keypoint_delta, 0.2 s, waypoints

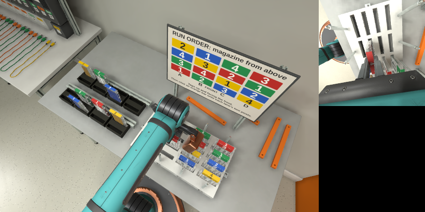R 23 742 265, 0 100 0, 54 0 84, 13. Base. Camera 905, -3 88 48, 100 3 0

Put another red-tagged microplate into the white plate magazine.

R499500500507499511493499489
